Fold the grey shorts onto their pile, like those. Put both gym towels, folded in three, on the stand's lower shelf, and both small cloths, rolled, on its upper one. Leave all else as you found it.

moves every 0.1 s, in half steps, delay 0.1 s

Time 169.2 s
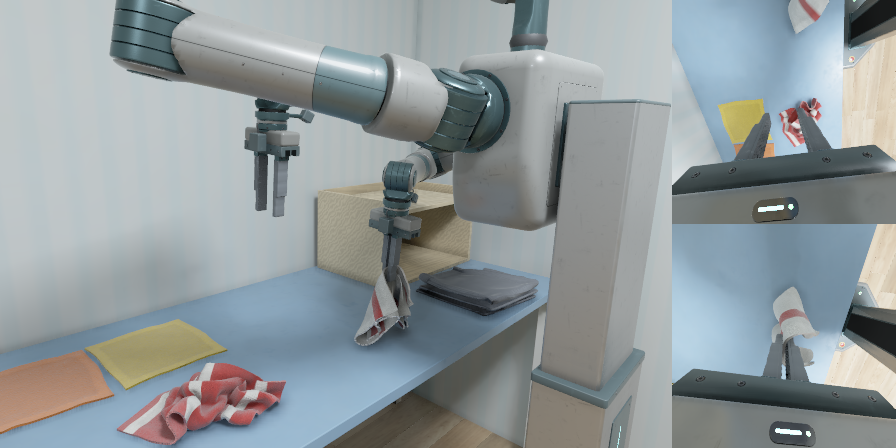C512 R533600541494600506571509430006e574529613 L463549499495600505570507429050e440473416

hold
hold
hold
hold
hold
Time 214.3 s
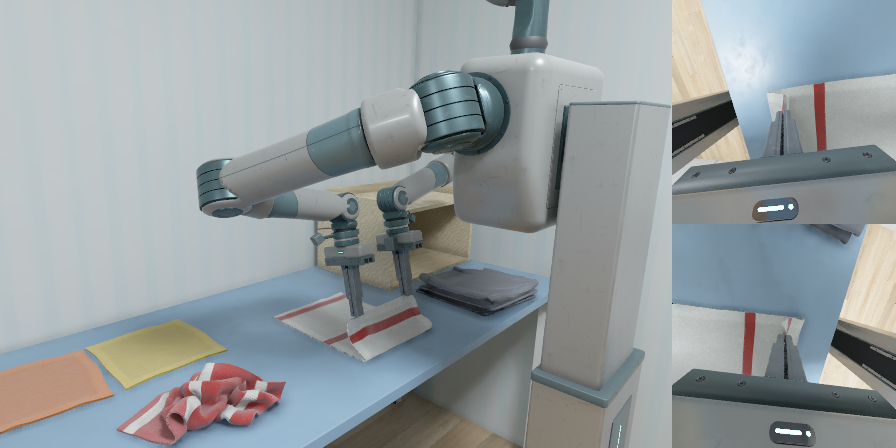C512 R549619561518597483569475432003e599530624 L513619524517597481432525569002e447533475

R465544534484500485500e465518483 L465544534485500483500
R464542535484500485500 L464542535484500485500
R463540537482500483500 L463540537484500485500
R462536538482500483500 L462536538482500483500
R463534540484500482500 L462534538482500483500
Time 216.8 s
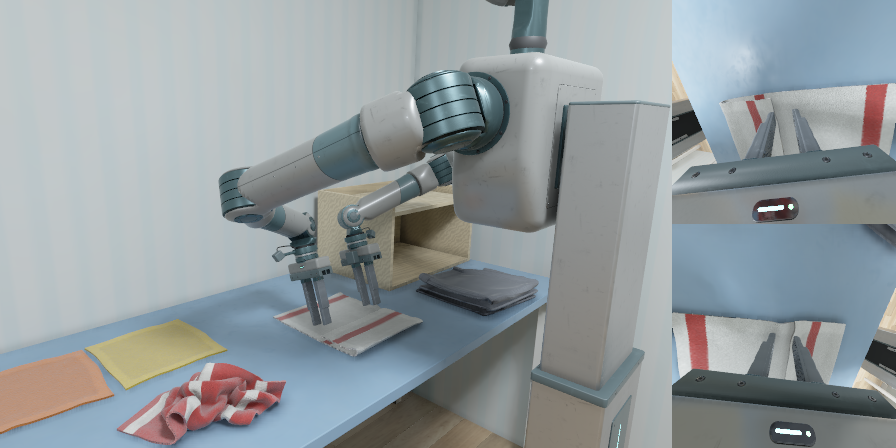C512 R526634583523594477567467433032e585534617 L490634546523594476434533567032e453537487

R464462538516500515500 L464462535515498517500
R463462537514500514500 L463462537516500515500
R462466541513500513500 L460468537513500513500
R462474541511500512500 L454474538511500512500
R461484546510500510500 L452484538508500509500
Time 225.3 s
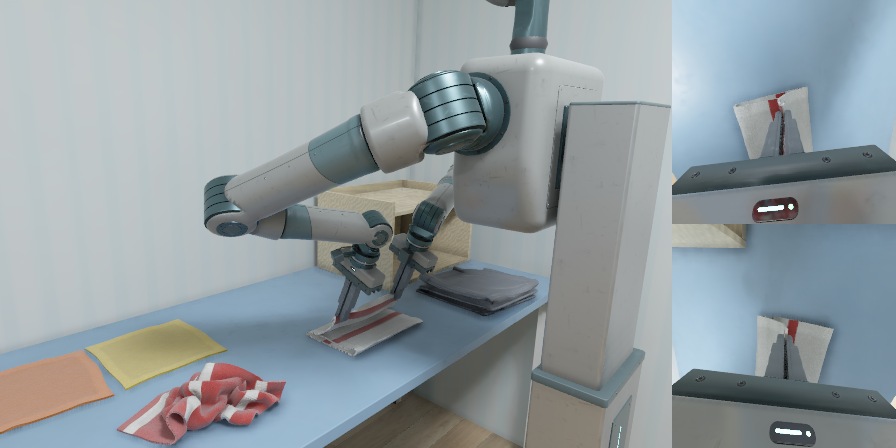C512 R543624569473592527565538435003e603541621 L504624530473592527435462565004e450542474

R547538453513500513500 L547538453513500513500
R545534454511500512500 L543534455513500513500
R533524465508500509500 L532524467e530544498
R518512481 L518512481
hold
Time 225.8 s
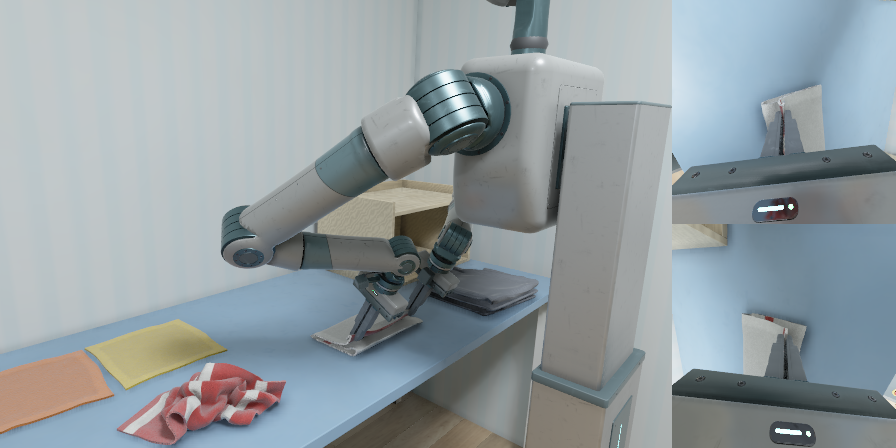C512 R552632560466588534562548438003e606555613 L513632521465587534438451562004e458556472

hold
hold
hold
hold
R504498495500500500510 L504498495500500500510
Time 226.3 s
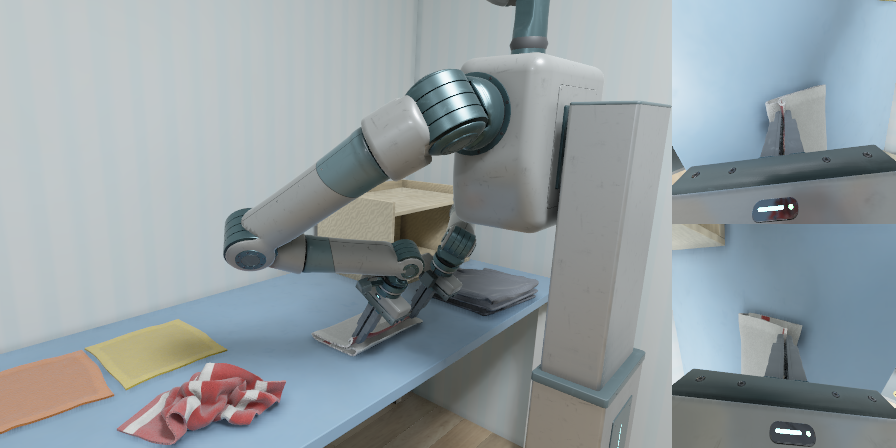C512 R552633559465587534562549438003e606556613 L513632521465587535439451562004e458557472

R505500494500500497518e493496502 L505500494497500498517
R509500492498500496500e493496502 L509500492
R512498489497500495504e495494503 L512500489495500496503
R517498482490500490500e499492507 L517498482490500490500
R524496476484500485500e501486508 L524496476484500485503
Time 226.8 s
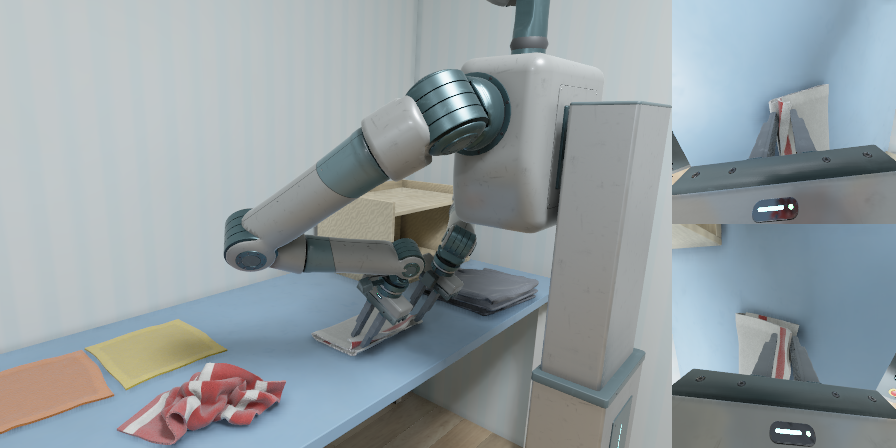C512 R554633558467588533563547438025e606556613 L515633519467588533438453563024e458557472

R528494471479500481500e503480512 L528494471481500479500
R531492468478500480510e502478514 L531492468479500478508
R527486473481500479500 L528486471481500479500
R522480476482500481511 L523480477481500482511
R512474484484500485500 L514474486484500485500
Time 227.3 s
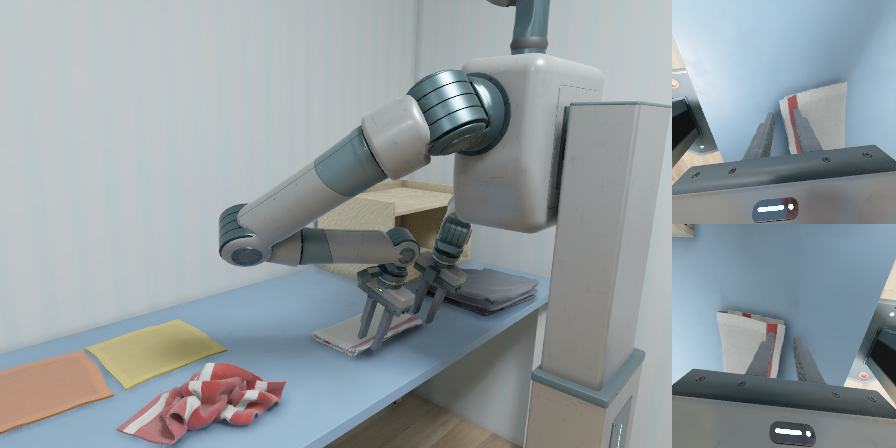C512 R559631553480596521568529433046e606553615 L520631514479596520432471568046e456554471

R505470491486500486505 L508470496486500486505
R494474495489500488500 L505474507489500488500
R481478498490500490500 L502478520490500490500
R470486496492502491500 L503486528493500492500
R463492498494500495503 L501492537495500493503
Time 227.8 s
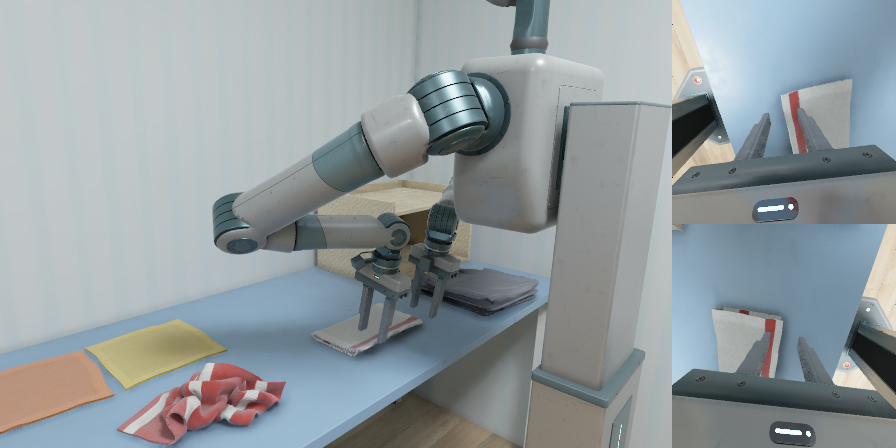C512 R558626551489599512570516430051e604547618 L522626515488599511430484570051e453549473

R458496498495500496500 L502496540495500496500
R461498497495500496500 L502498540495500496500
R471498498 L503498528
hold
hold
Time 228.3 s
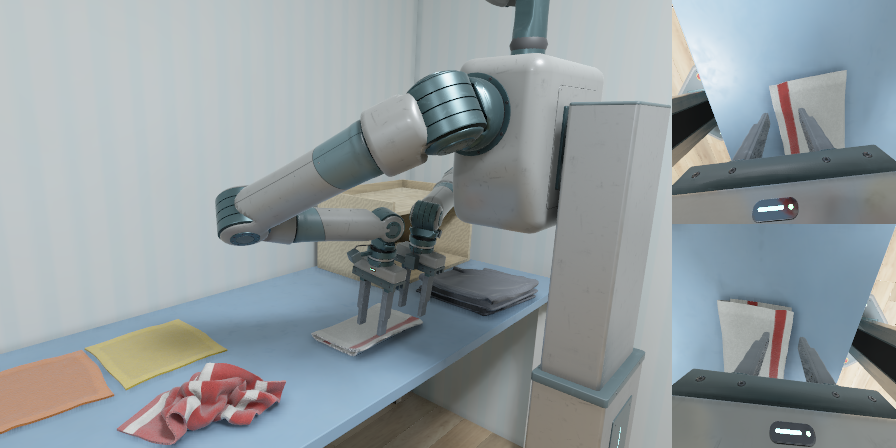C512 R551626551492599508570512430054e598544617 L522626522491599508430488570054e454546478

hold
hold
R503510502 L498510496
R502522507 L496522492
R505532509 L495532491
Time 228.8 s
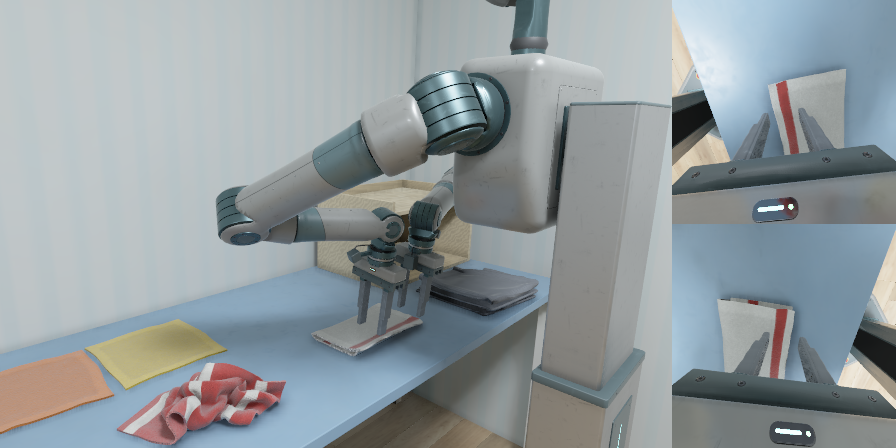C512 R551627551492599508570512430054e598544617 L522626523491599508430488570054e454546478

R504534508 L495536491
R502536507 L496538492
R502536504 L497538495e503510490
R500536503 L497536498
R499534502 L498534499
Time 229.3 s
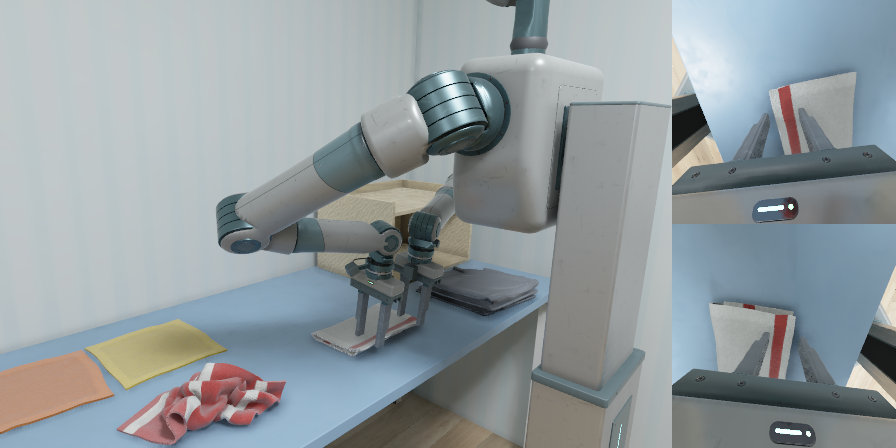C512 R551634553492599508570512430054e601547617 L520634521491599508430488570054e455550475

R500526500 L501524498
hold
hold
L501500498
hold
hold
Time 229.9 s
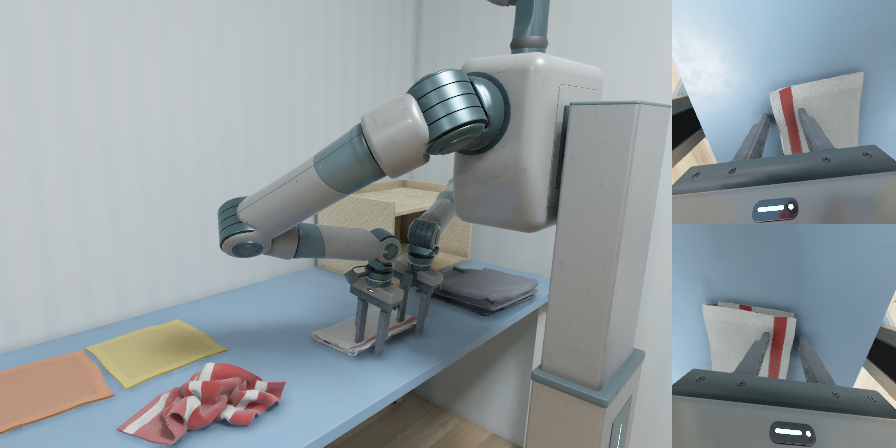C512 R551638553492599508570512430054e602549616 L520638521491599508430488570054e455551474

L501500498
R501500498 L501502498
R500502500
L501504498
R501502498
R501502498
L500502500
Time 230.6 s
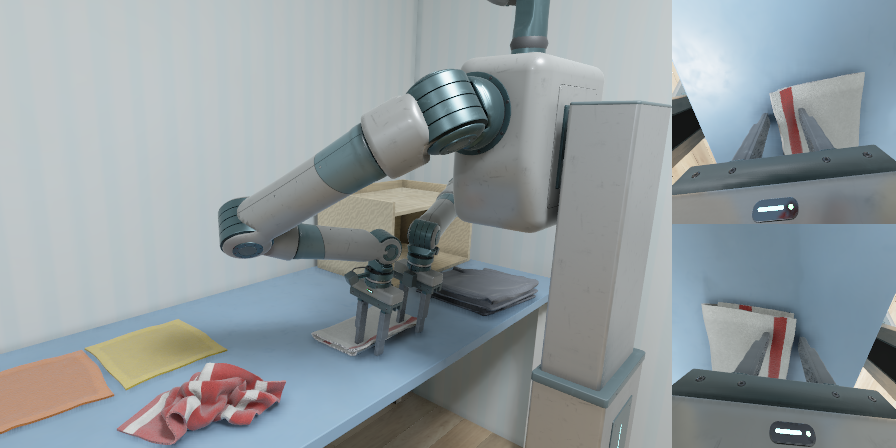C512 R551639553492599508570512430054e602550615 L520639521491599508430488570054e456552474

R500502500
hold
R501502498 L501502498
R501502498
L501504498
hold
R501502498
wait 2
R500502500498500499493 L500502500498500499493
R499502502 L499502502
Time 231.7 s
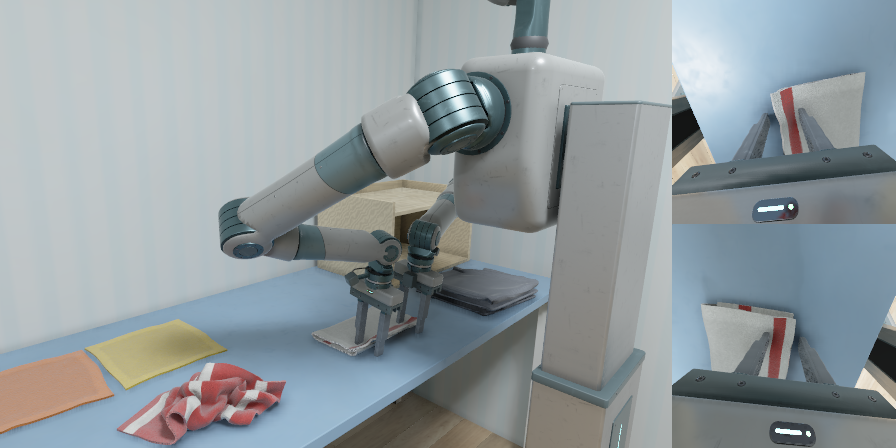C512 R551639553491599509570512430054e602550615 L520639521491599508430488570054e456552474

R498502503498500499493 L497502500498500499493
R498502503 L496502502
R498502503500500500493 L496502502498500499494
R496502505 L495502503
R498502503500500500493 L496504502500498500493
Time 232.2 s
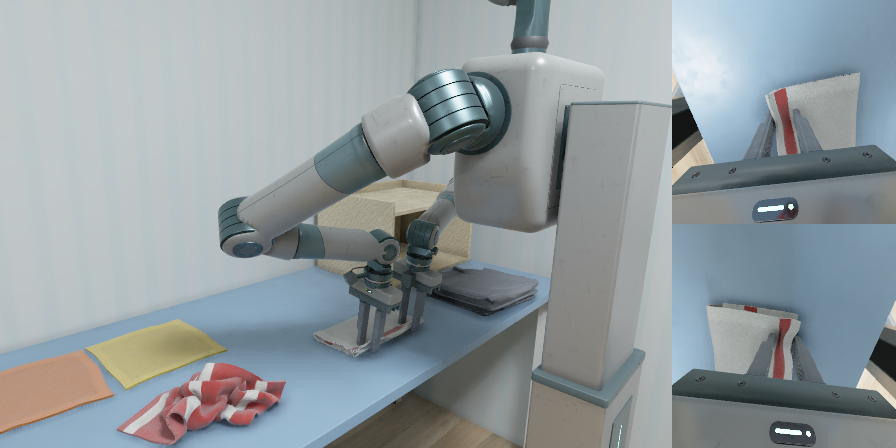C512 R550639554491599508570512430033e602549616 L520639522491599508430488570034e455551474

R496502505 L495504503
R498504503501500498494 L496504502500500500493
R496502505 L495502503
R496502505498500499492 L496504502498500499492
R496502505 L495504503
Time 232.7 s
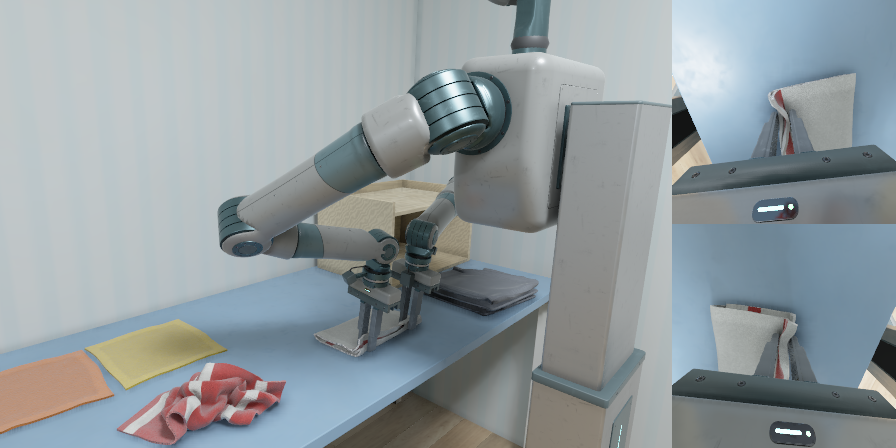C512 R549639555492599509570512430021e601549616 L519639523491599508430488570021e455551474

R496504505500500500492 L495504503500500500493
R496504505 L493502505
R495502506500500500494 L492504504500500500495
R495502506500500500494 L492504504500500500495
R496504505500500500495
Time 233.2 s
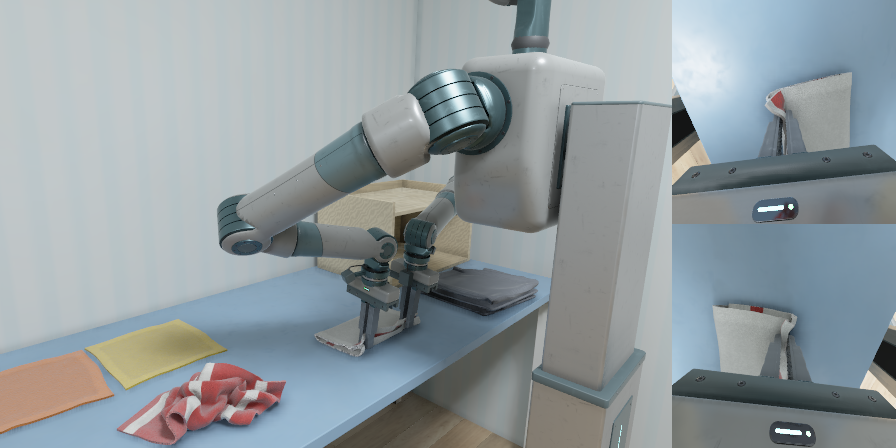C512 R548639555491599508570512430011e601548616 L519638524492599508430488570008e455550475

R498504503501500498495
R500502503501500498495 L496504499
hold
hold
hold
hold
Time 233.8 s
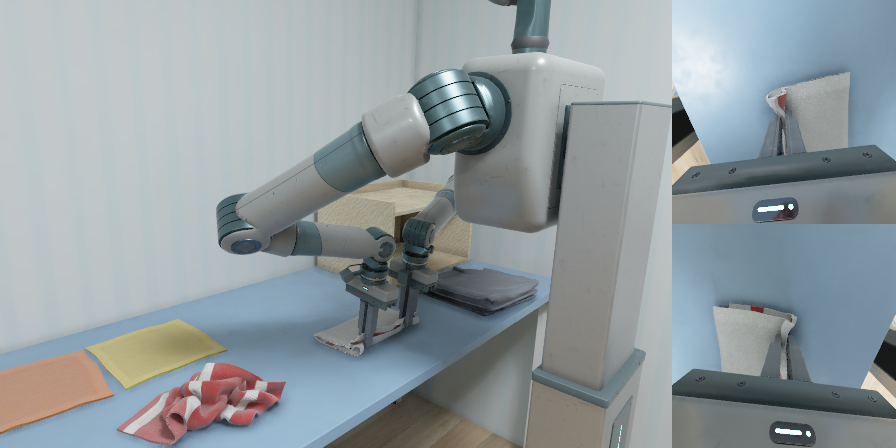C512 R548638556492599508570511430010e601548616 L518638524492599508430488570007e455550475

hold
R490482510503500502500 L487484507502500504500
R482458519506502505500 L478462515505500507500
R473440527508502509500 L470444525508500509500
R472432529510500510500 L469434529508500509500
R472432529510500510500 L468432531510500510500
R469432532513500510500 L468432531510500510500
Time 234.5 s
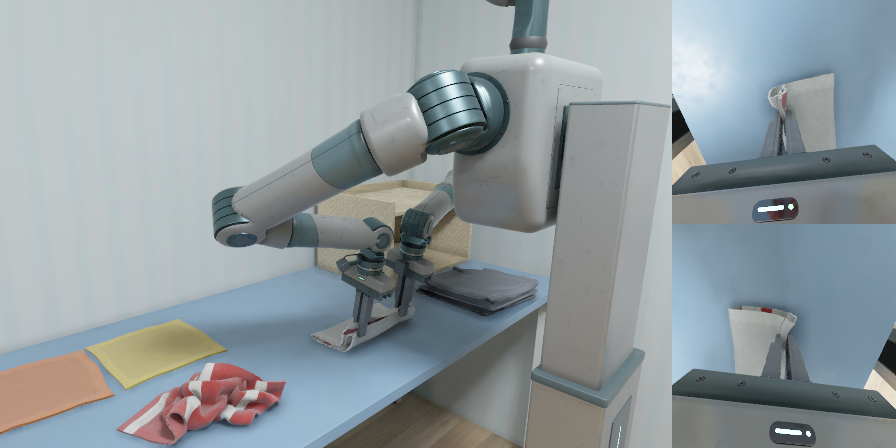C512 R544631560488599512569517430008e600544618 L514631528488599512430483570007e452546476

R465434534513500510500 L465434534513500513500
R463436537513500513500 L463436537513500513500
R462438538514500514500e487458513 L462438538514500514500e488458516
R462438538514500514500 L460438540514498514500
R462438538514500514500 L462438538514498514500
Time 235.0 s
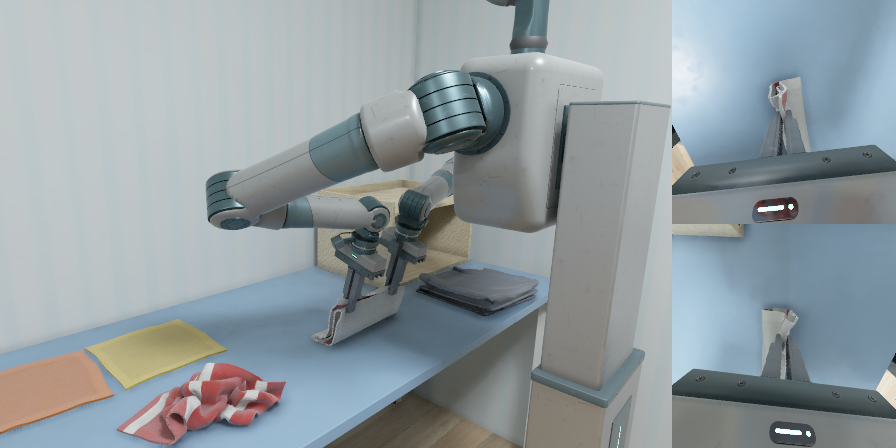C512 R537617567480596520567528432008e599536621 L506618535480596520432472568006e449537478

R460438540514500514500 L459440539513500516500
R460440540514500514500 L459440539513500516500
R459442542514500514500 L459442542513500516500
R458444543514500514500 L458444543514500514500
R457444545514500514500 L455444543516500515500
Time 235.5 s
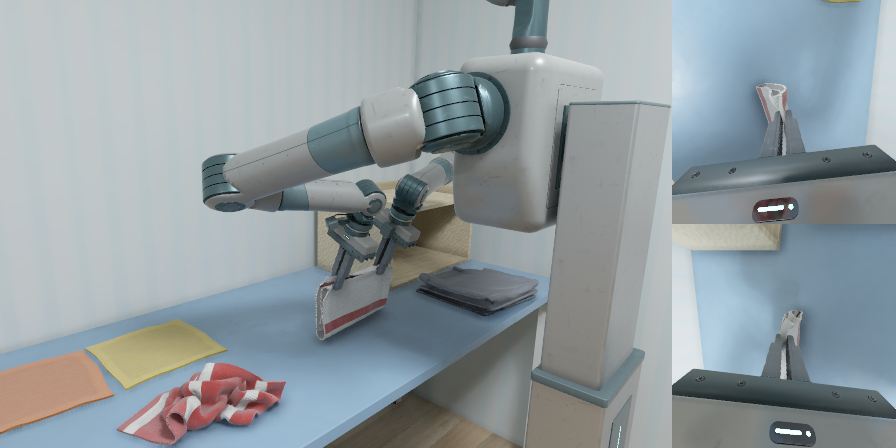C512 R528605576471591529564541435008e597529624 L498605544471591528435460565006e447529480

R455446543516500515500 L454446545516500515500
R454446545516500515500 L454446545516500515500e492462507
R453450547516500515500e492466507 L453450547515500517500
R451450548516500515500 L451450548516500518500
R451450548518500517500 L453452547516500518500
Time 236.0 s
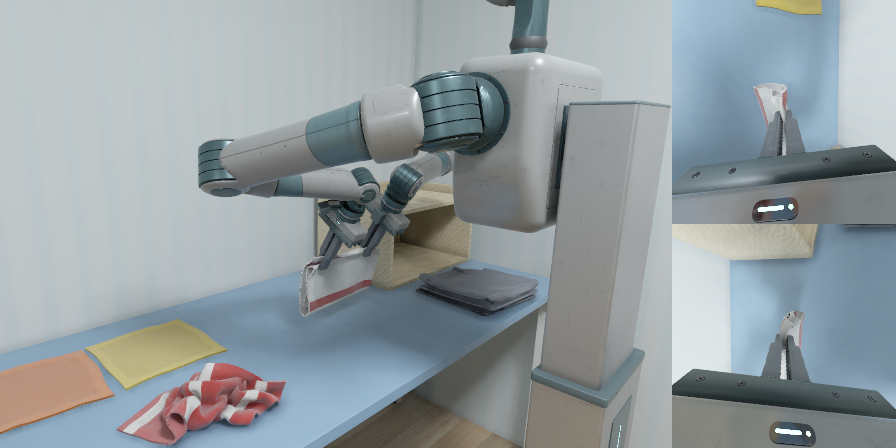C512 R519594585462584538559554440008e596522625 L488594553462585538440447560006e445522481

R457452545516500515500 L454452545516500515500
R469466532511500512500 L468466531511500512500
R485480516 L482480516
R495492506503500502500
hold
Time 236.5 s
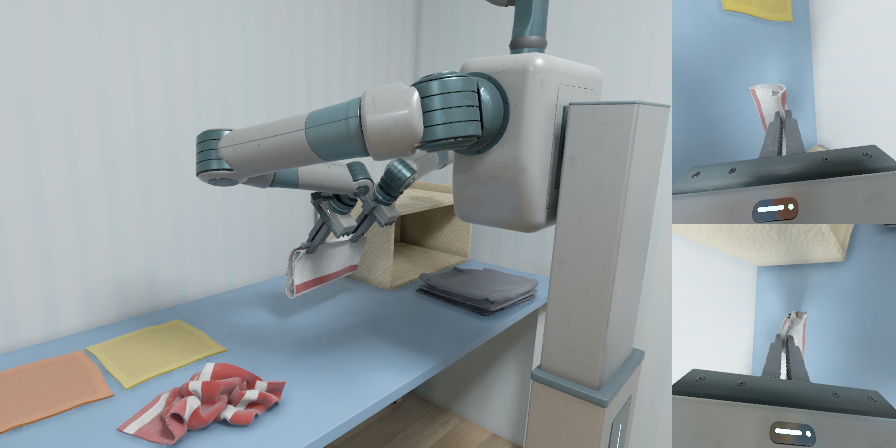C512 R511587593455577545554564445008e595518626 L480587562455577545446436555006e445518482

hold
hold
hold
hold
hold
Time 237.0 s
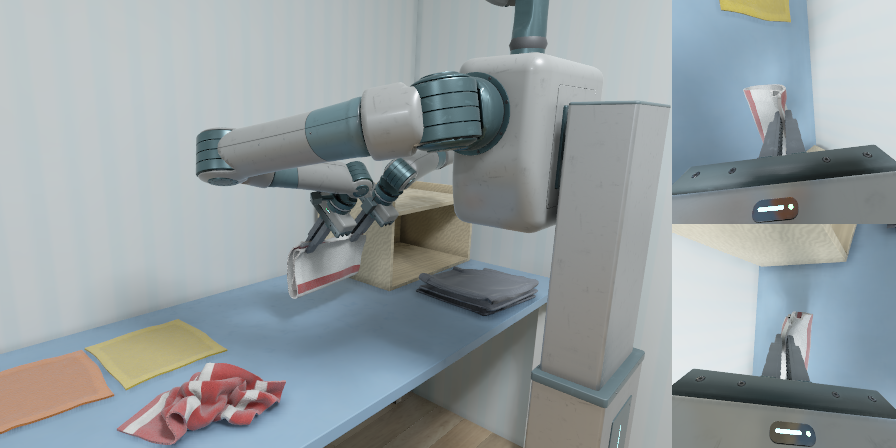C512 R510586594455577545554564446008e595518626 L480587562454577545446436554006e445518482

hold
R502496497e499502502 L501496498e497502500
Re499506502
Re498506503 Le497506500
Re498508503 Le497508500
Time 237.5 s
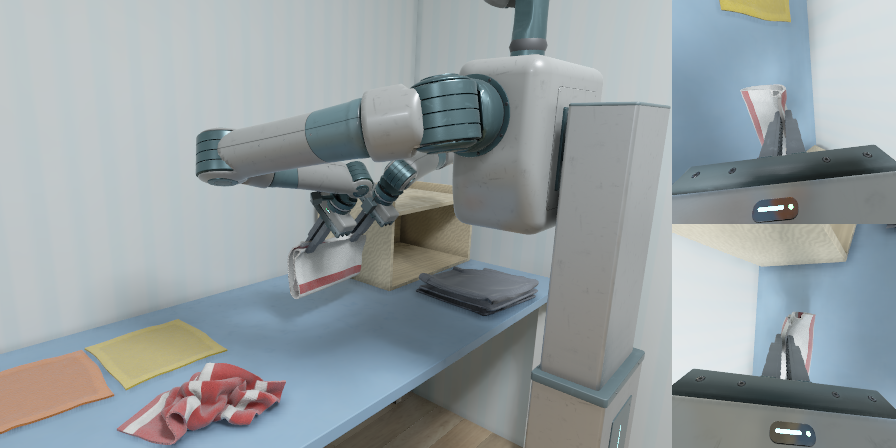C512 R511586594455577545554564446008e595518626 L480587562454577545446436554006e444518482

Re498510503 Le496510499
Re499512504 Le496512499
R501496498e499514504 Le496512499
Re499514504 Le496514499
Re499514504 Le496514499
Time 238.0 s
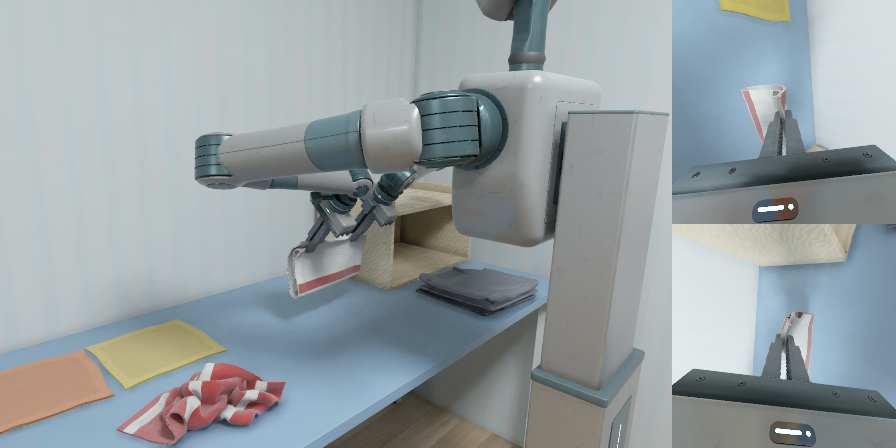C512 R510586594455577545554564446008e595520627 L480586562454577545446436555006e444520482

Re499514504 L501496498e497514500
Re499514504 Le497514500
Re500516503 Le494514501
Re498516503 Le496518499
Re500518503 Le496518499
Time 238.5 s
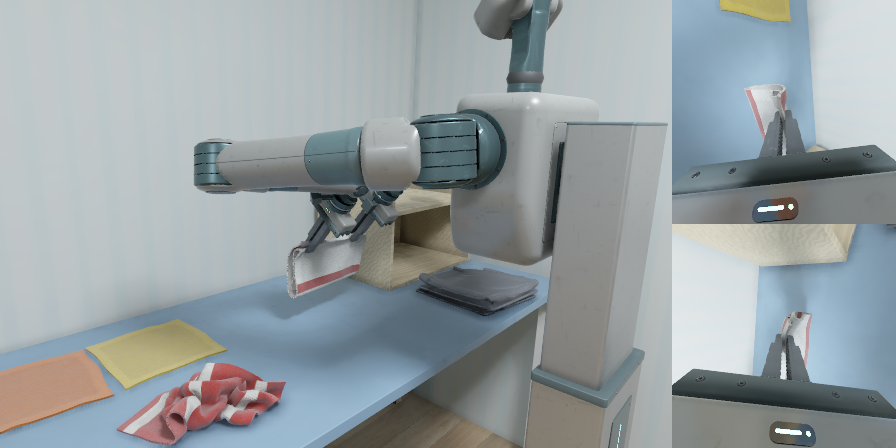C512 R511586594455577545554564446008e595523627 L480586562454577545446436554006e443523482

Re500518503 Le496516499
Re500518503 Le498516499
hold
Re499510502 Le498512499
Re500514500 Le497516498
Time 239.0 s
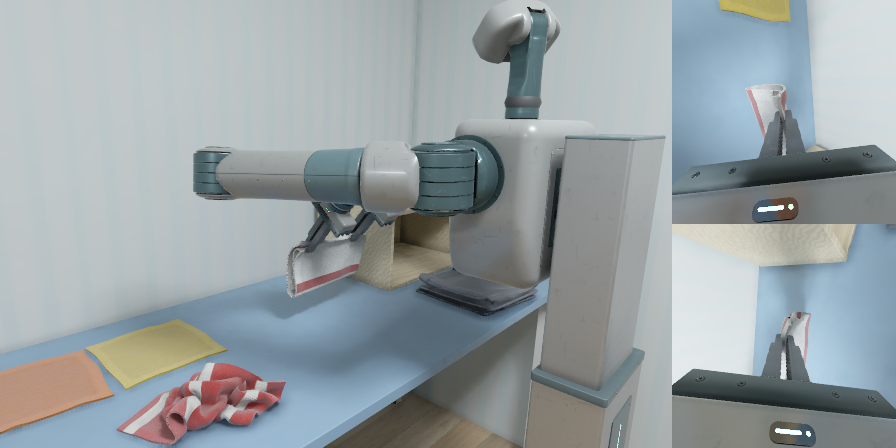C512 R511586594455577545554564446008e595526628 L480586562454577545446436554006e443526482

Re500518500 Le498518499
Re502514501 Le500512497
Re503514500 L501498498e500514497
Re503516500 Le500518497
R501498498e503518500 Le501520496
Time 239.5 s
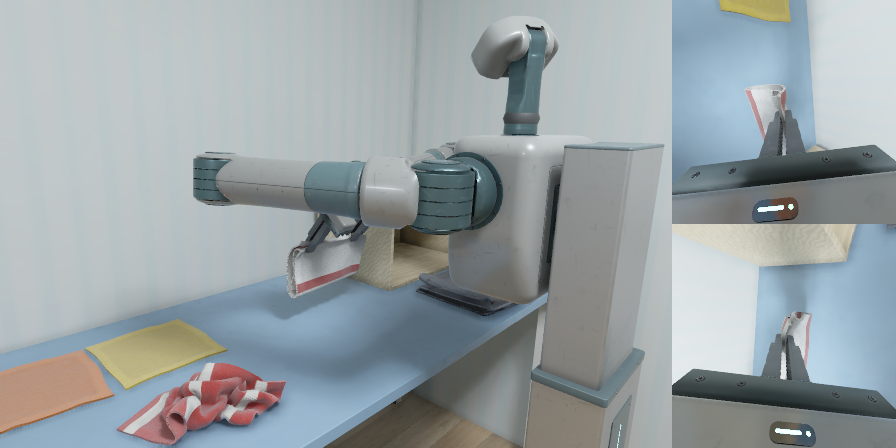C512 R510586594455577545554564446008e595529628 L480586562454577545446436555006e442529482

Re503520500 Le501520496
Re504518498 L501498498e501518496
Le501516498
R501498498e501514498 Le501514496
Re501514498
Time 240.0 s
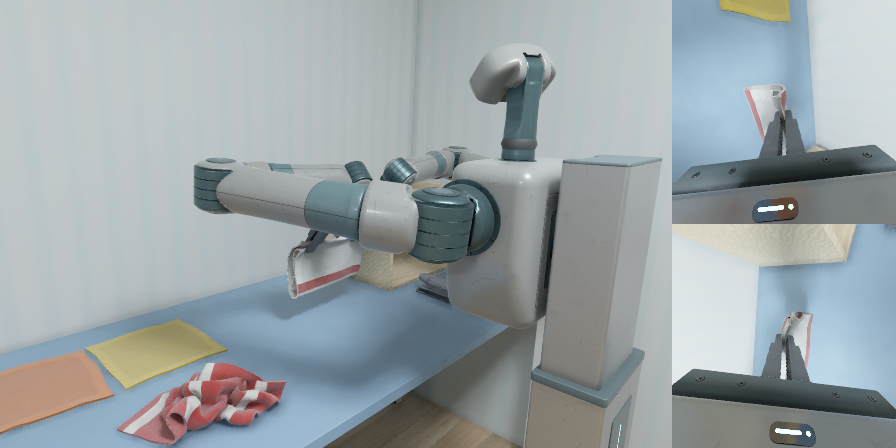C512 R510586594455577545554564446008e595532628 L480586562454577545446436555006e443532481

Re501516498 Le500512497
hold
Re501508498 L501500498e500510497
Le498510499
hold
